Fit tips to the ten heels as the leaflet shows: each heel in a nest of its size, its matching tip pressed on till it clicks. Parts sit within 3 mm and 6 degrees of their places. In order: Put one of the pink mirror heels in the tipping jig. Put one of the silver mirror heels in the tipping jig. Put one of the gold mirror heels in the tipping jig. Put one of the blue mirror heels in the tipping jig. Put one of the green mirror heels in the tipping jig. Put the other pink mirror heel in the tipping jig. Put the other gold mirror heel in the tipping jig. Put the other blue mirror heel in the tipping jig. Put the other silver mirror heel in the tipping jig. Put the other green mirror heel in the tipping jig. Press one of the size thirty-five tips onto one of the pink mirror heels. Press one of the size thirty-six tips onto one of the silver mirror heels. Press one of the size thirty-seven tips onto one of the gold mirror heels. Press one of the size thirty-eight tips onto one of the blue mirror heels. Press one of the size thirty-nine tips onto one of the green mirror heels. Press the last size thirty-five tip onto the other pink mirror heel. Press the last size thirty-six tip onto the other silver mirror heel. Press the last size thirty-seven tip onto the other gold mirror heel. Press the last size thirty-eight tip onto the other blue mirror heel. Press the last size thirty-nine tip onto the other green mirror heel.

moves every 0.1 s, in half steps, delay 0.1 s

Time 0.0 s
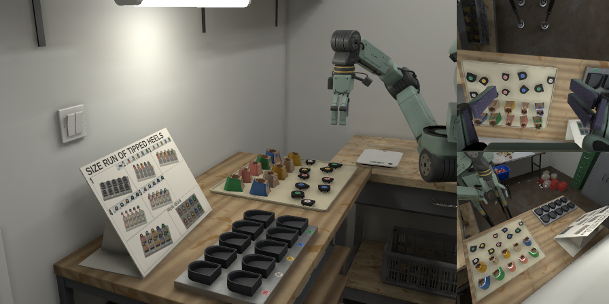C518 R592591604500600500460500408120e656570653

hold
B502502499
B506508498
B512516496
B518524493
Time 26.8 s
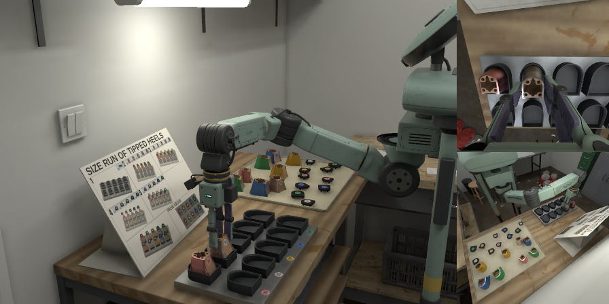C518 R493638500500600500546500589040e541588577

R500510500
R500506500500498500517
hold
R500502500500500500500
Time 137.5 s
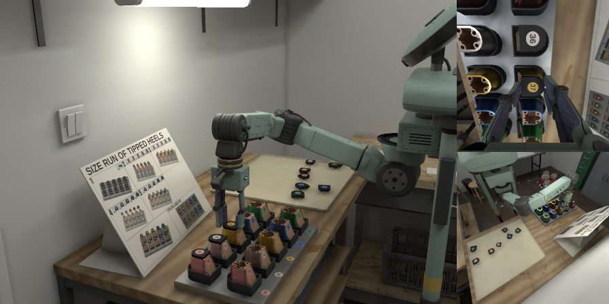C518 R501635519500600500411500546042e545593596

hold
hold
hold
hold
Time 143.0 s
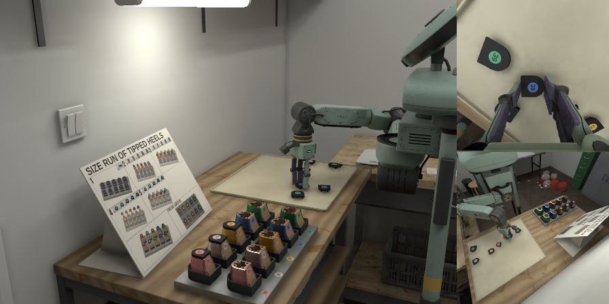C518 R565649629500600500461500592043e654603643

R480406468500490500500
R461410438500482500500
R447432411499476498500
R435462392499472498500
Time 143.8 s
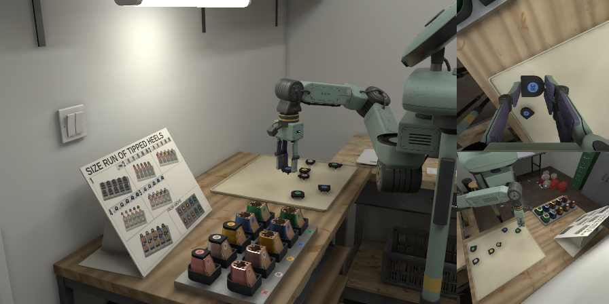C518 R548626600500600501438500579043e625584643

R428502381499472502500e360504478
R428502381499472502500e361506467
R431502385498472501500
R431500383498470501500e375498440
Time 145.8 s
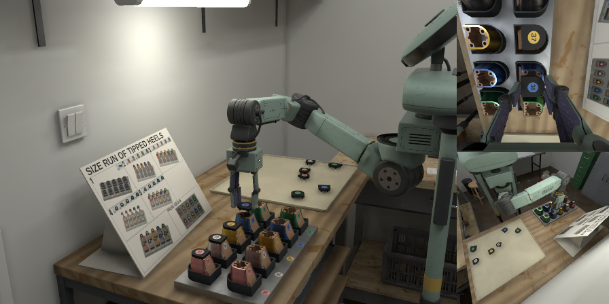C518 R511630537500600500411500546043e559584612

R499512498
R500508500
R500504500
R500506500
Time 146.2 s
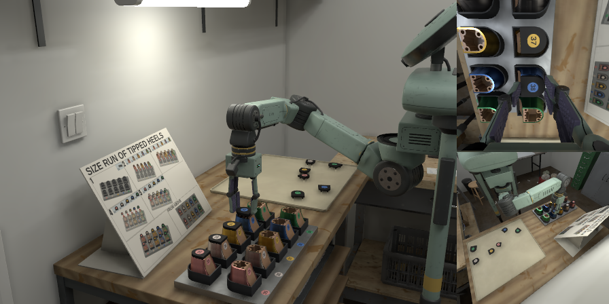C518 R511633537500600500411500546044e559585612

R500516500
R500524500
R500530500
R500536500501500496500
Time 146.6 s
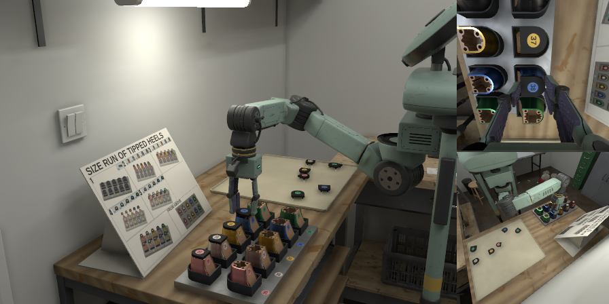C518 R511634537499600500411499546044e559586612

R500534500
hold
hold
R500514500500500500500
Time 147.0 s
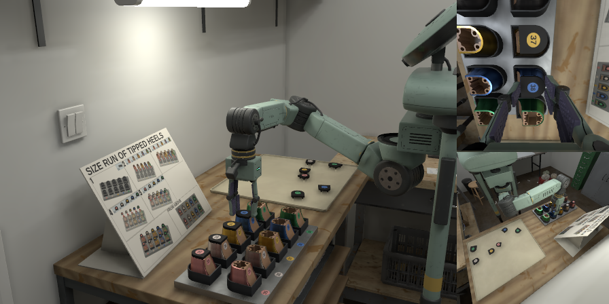C518 R511635536500600500411500546044e558586612

R500506500
R500502500
R500500500500498500515
hold
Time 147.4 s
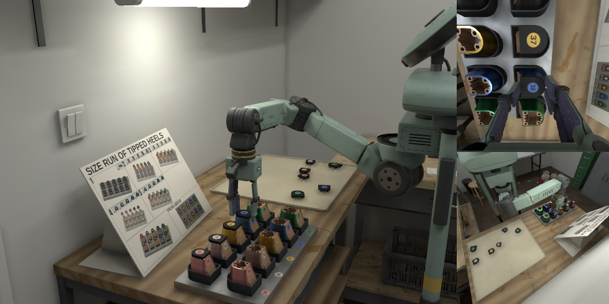C518 R511635536500600500411500546044e558586612

R500500500500500500500
hold
hold
hold
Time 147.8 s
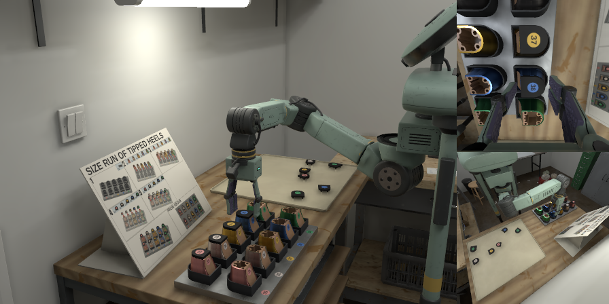C518 R511635536500600500411500546060e558586612

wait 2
R507482510
R515468525500502500500
R535468555500508500500
R552482579500518500505
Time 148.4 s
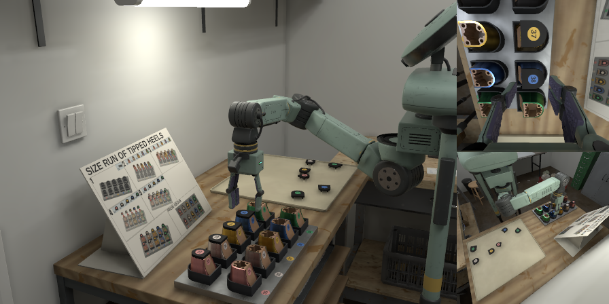C518 R513631540500600500412500547060e561585614

R564492600500536500500
R571496609499552498500
R573500610499558498500
R574500612499562498500
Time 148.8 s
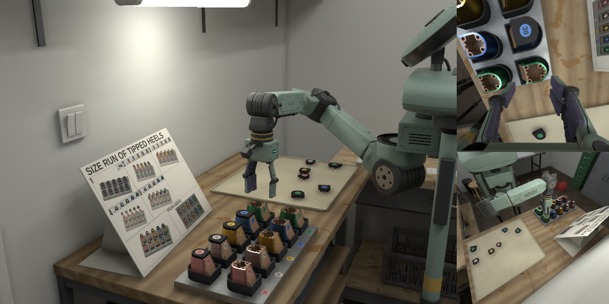C518 R526629560499600500428500569064e578583629

R571500609499560498500
R573500610501562498500
R573504610501560498500
R574506612501560498500
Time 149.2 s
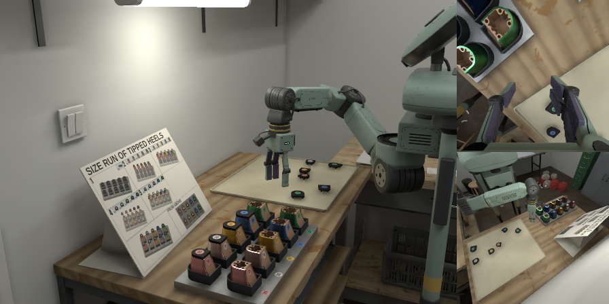C518 R541629583499600500463500593065e605583640

R569516609499560498500
R564530598499556498500
R552548581501546498500
R538558558502532499500
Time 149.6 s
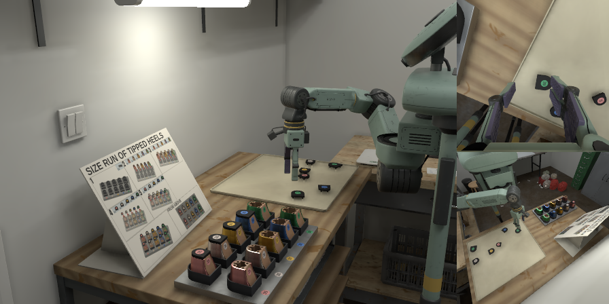C518 R555633604499600499503501600065e633587643

R520554532502516499500
R508542514
R503524503
hold
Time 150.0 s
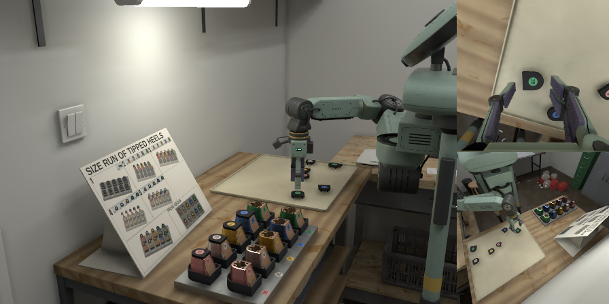C518 R559644610500600500514500599065e642592644

hold
R500500500
R500502500
R500510500
R500520500
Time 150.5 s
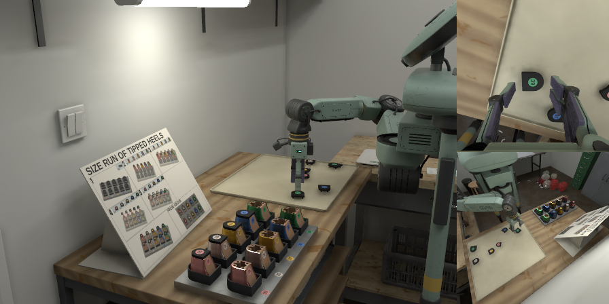C518 R559644610500600500513500599065e642593644

R502528499e500520506
R502528499500500500489
R501522502
R500514500
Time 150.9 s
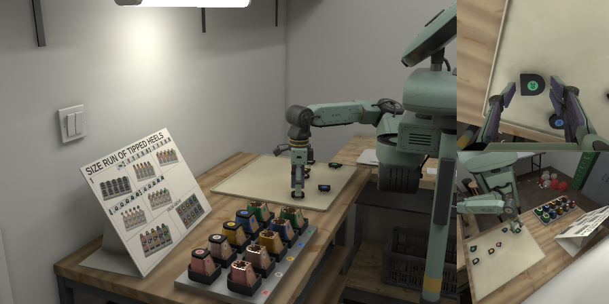C518 R559650610500600500513500599062e642596645

hold
hold
hold
R500500500500500500482
hold
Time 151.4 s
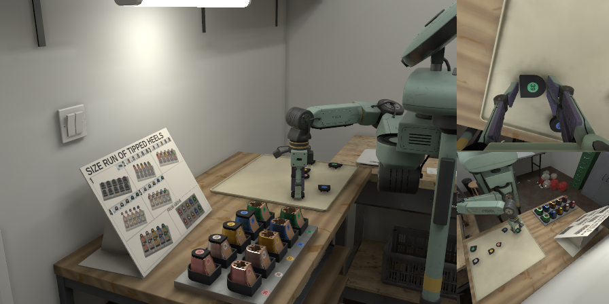C518 R559651610500600500513500599054e642597645

hold
hold
hold
hold
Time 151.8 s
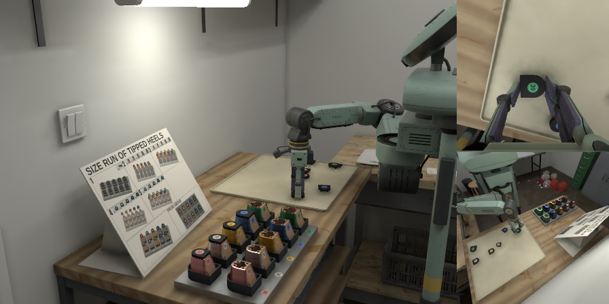C518 R559651610500600500513500599046e642597645

hold
hold
hold
hold
R500478500
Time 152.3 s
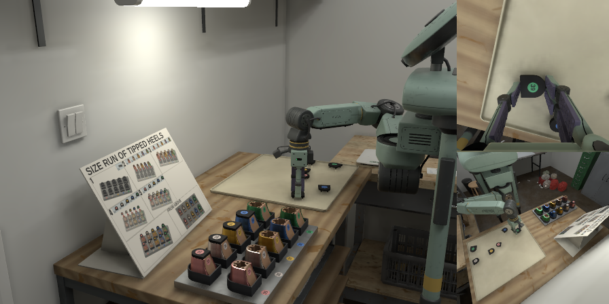C518 R559651610500600500513500599045e642597645

R499454498500498500500
R493426492500488500500
R484412480500474500500
R467414458499456498500
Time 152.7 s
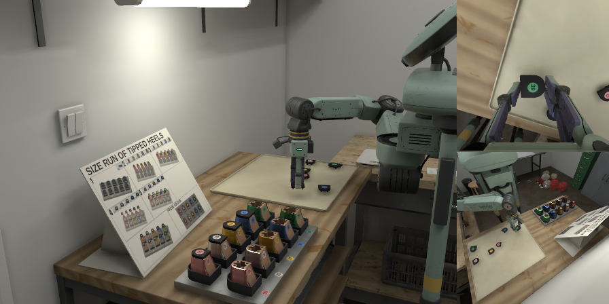C518 R558640609499600500508500600045e641593644

R452428435499440498500
R441456417500432500500
R432476407500428500500
R430492404500430500500
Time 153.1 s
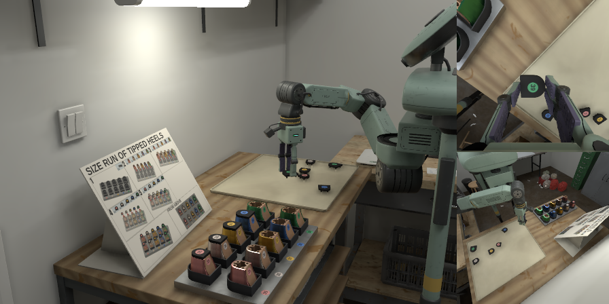C518 R548627595500600500467500594045e624587644

R428498402498428501500
R431502405499432502500
R434502409499434502500
R441500417501446502500
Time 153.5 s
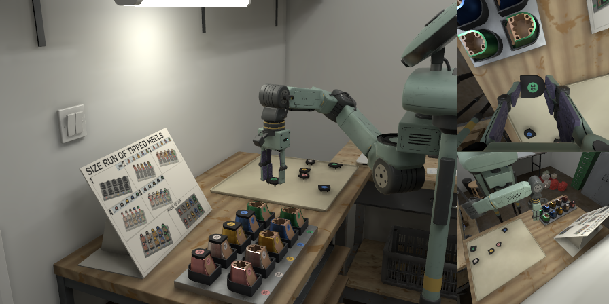C518 R533627575500600500425500566045e597586639

R448500430500462500500
R460500449499480502500
R474502466499492502500
R486500481
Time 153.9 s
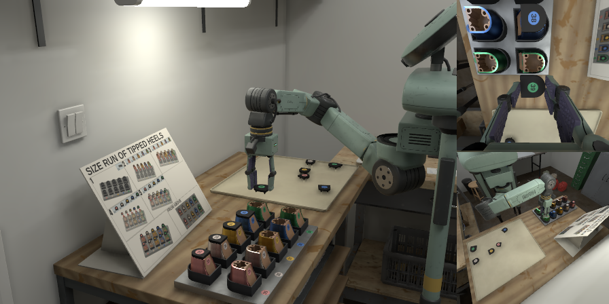C518 R524627562500600500411500546045e580586631

R494500493
hold
hold
R495508489
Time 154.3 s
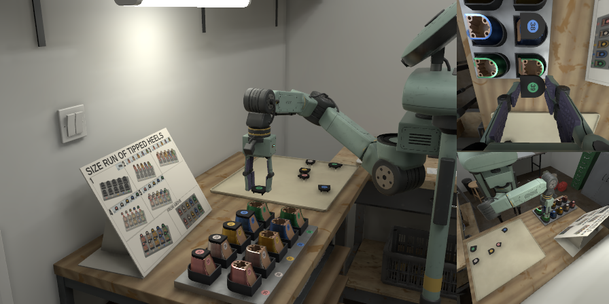C518 R523627560500600500411500546045e577586629

R488514479
R486520473
R486522475
R491522484
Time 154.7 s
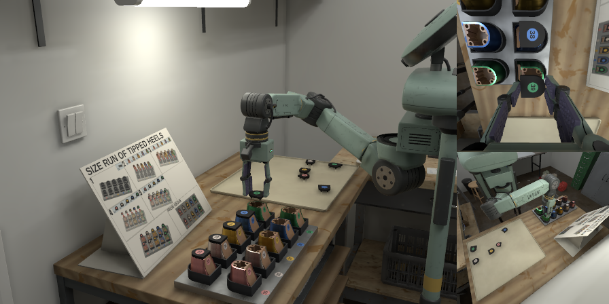C518 R520630556500600500411500546045e574586627

R496516493
R499510498
R499508498
R500508500
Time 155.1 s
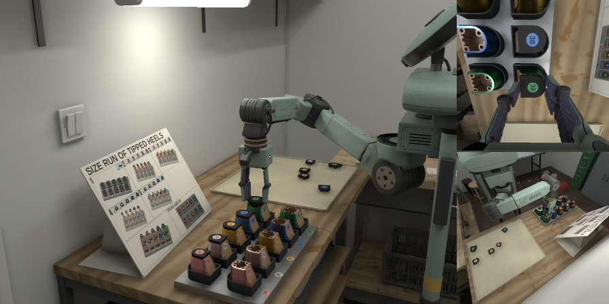C518 R520633555500600500411500546046e572587626

R500508500
R500514500
R500522500499500498500
R500528500
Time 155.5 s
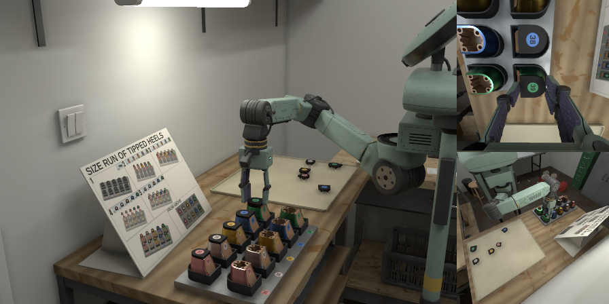C518 R520634554499600500411499546047e572587627

R500532500
R501532502
hold
hold
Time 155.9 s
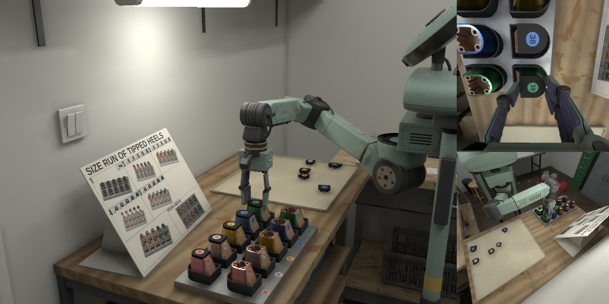C518 R520635554499600500411500546047e572588627

R500514500
R500504500
R500502500
R500500500500500500515
hold
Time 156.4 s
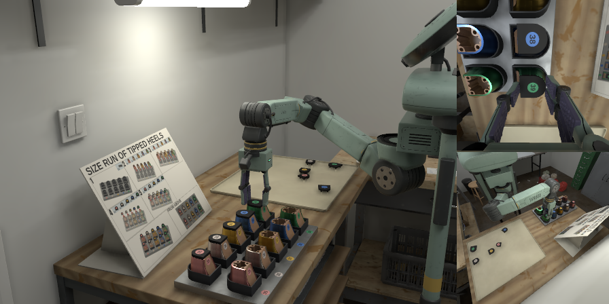C518 R520635554500600500411500546047e572588627

hold
hold
hold
hold
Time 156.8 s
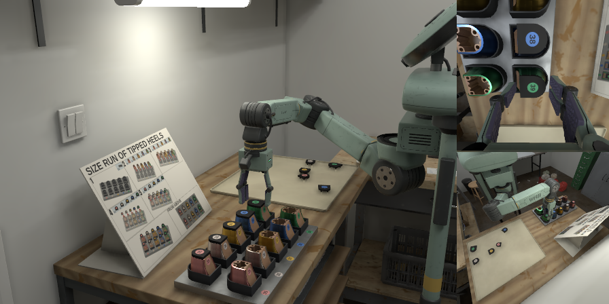C518 R520635554500600500411500546062e572588627

R506482513
R515466529500502500500
R532466561500512500500
R546480589500524500492
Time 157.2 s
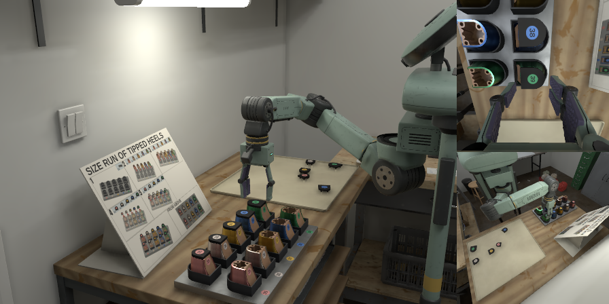C518 R522631558499600500412500547062e575587628

R556492609500546500500
R559498612499564498500
R558502608501572498500
R559502610501576498500
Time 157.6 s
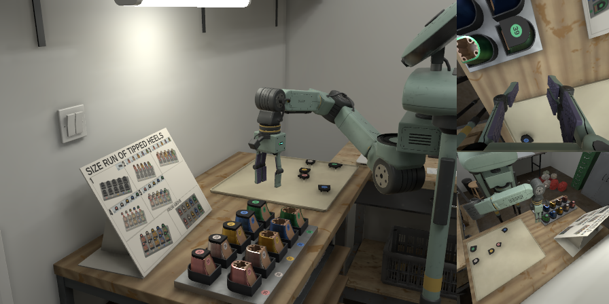C518 R533629580499600499434500575054e595587639

R556500609502576499500
R557500612499578498500
R558500608499574498500
R559500610501576498500
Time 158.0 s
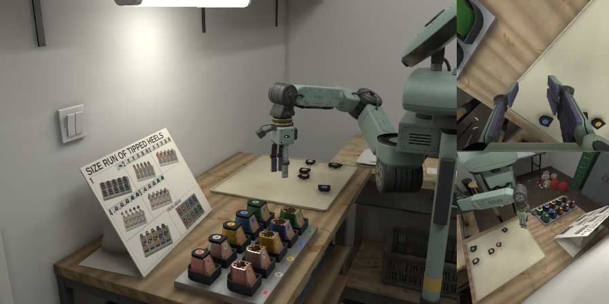C518 R545629603499600499482501598054e621586643

R559500610502576499500e599502488
R556500609502574499500
R557502612502576499500
R557504611501576498500
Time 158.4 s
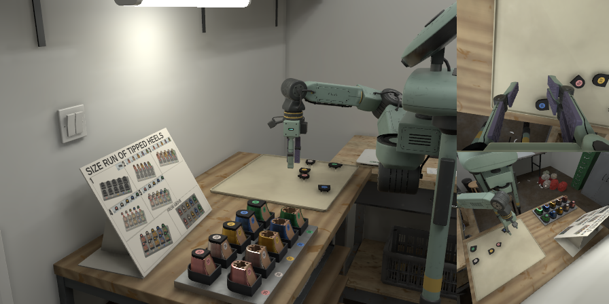C518 R557629625499600500535501594054e642587641

R556514609499576498500
R552526601500570500500
R544546587502556499500
R533558565502538499500
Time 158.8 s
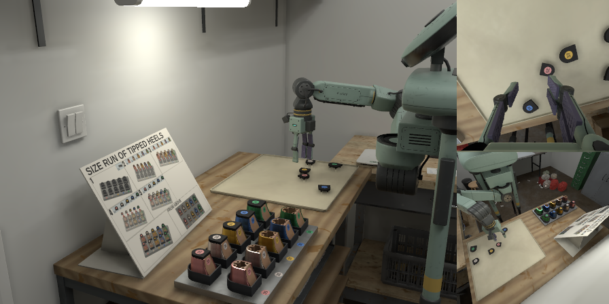C518 R569633647500600499577501563054e656587637

R519558536502520499500
R509546516
R501526504
hold
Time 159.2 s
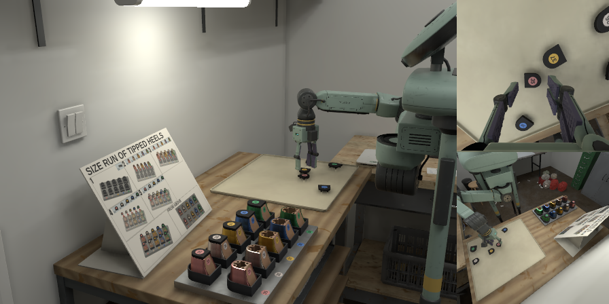C518 R572644654500600500585500552054e660591637

hold
hold
R499510498
R501520498
R501528498
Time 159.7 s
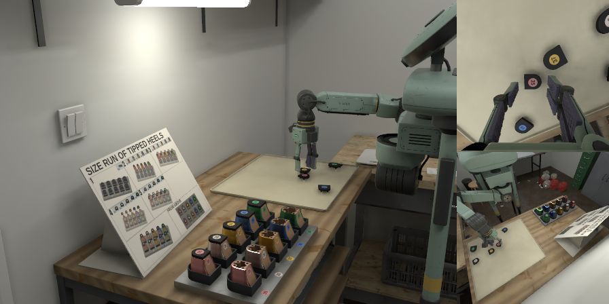C518 R572645654500600500585500553054e661592637

R500526500500498500489
R500522500
R500514500500500500500
hold
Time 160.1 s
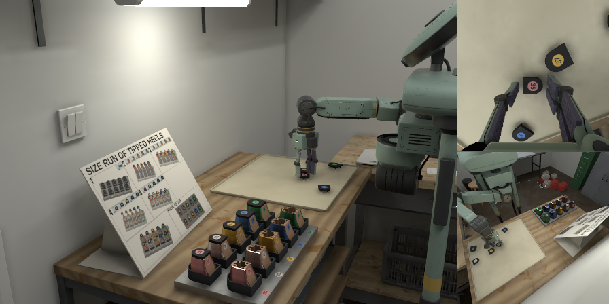C518 R572650654500600500584500554050e661594638

R500502500
R500500500500500500482
hold
hold
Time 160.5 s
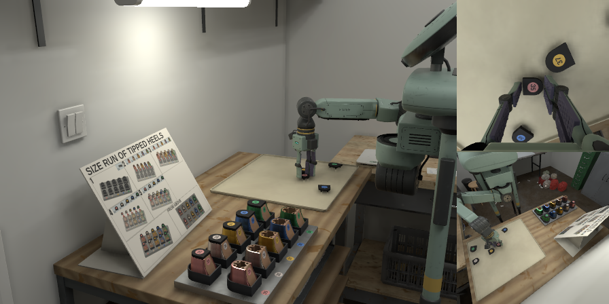C518 R572651654500600500585500553040e661595638

hold
hold
hold
hold
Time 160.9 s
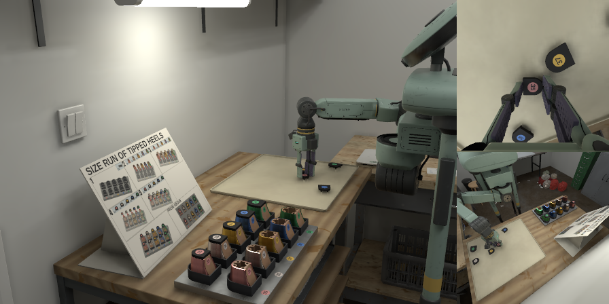C518 R572651654500600500585500553036e661595638

hold
R500476500
R499448496
R495418483500496500500
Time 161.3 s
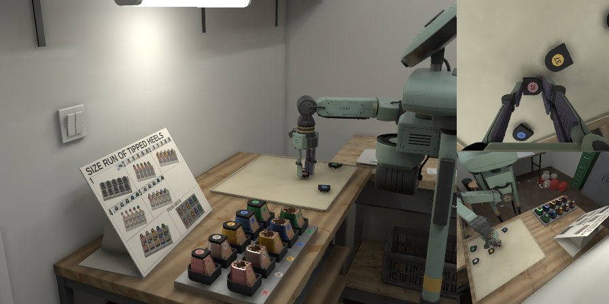C518 R572648654500600500585500553035e661594637

R488402464500490500500
R474412432500478500500
R463432402500468500500e463480509
R458466383499460498500e448512528
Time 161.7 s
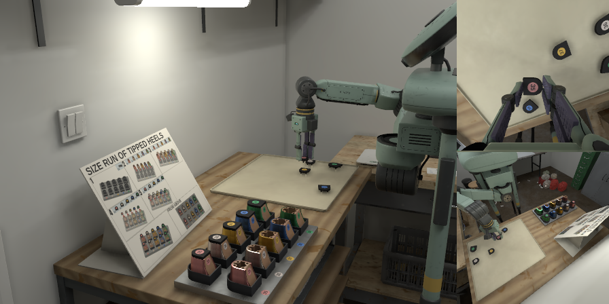C518 R569629644500600501578500562035e658585635

R453488374498454499500e438514530
R452500370498450499500e429500522
R453500368498450501500e421490516
R455502372498452501500
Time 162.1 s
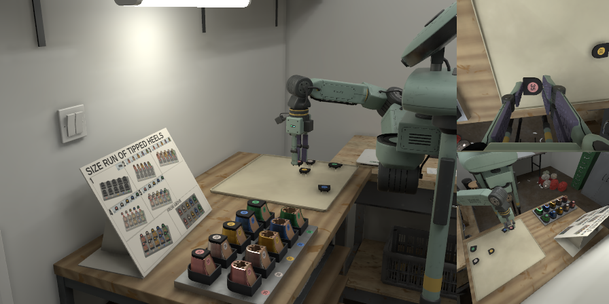C518 R559626618500600501554499584035e646586640

R452502368498450501500
R452502368498450501500
R453502368498450501500e373496499
R455502372498452501500e359510495
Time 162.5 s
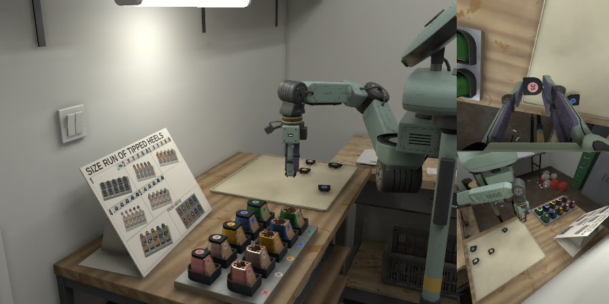C518 R550626591500600501522499598035e626581641

R452502368498450501500e354502478
R452500370498452501500e358500462
R452500368498452501500e348514450
R452502368498452501500e354514436
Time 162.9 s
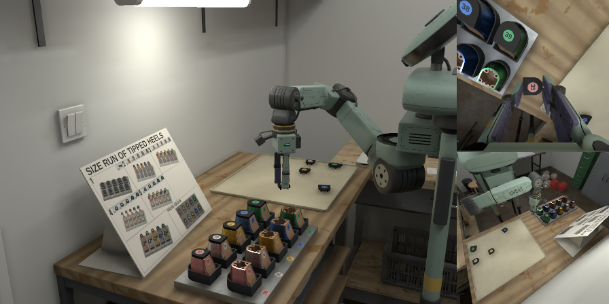C518 R540626564500600501487499599035e597581637

R452502370498450501500
R454500370499450502500
R455500372499452502500
R452502370498452501500
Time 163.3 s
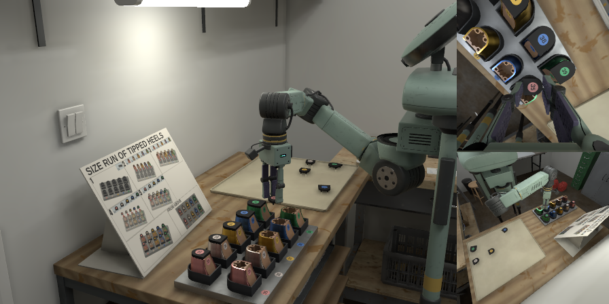C518 R531626538501600501454500589035e569582621

R450502371498452501500
R453500372499452502500
R452500368499452502500
R450502371499454502500
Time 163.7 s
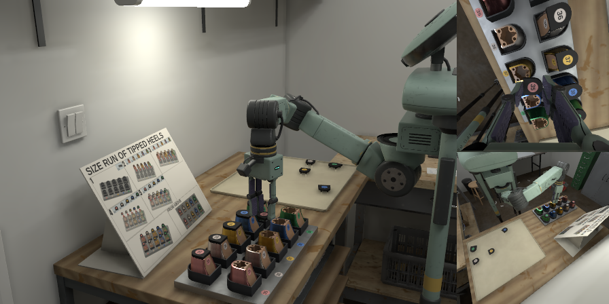C518 R521626511501600501426500568035e551582598

R452502377499460502500
R458502389499474502500
R465502406499486502500
R471502429499494502500
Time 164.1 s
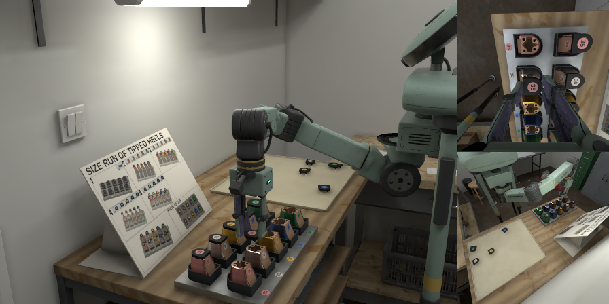C518 R512626486501600501412501548035e542584572

R479502450
R487502477499500502500
R494500493
hold
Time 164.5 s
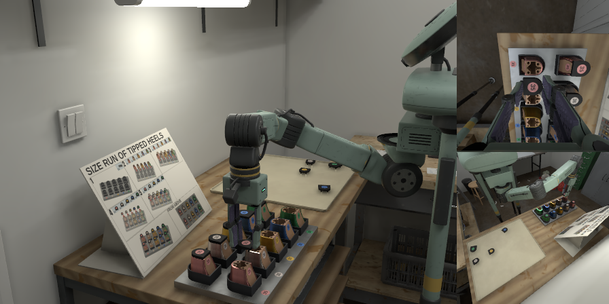C518 R509627477500600501411500546035e540585559

hold
R493508490
R487516477
R483522471
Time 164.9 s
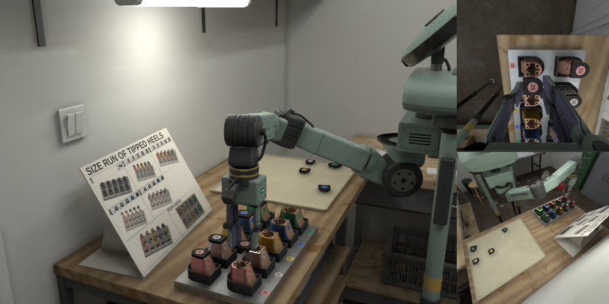C518 R508627476500600500411500546035e540585559

R486522475
R491520484
R496516493
R498512499
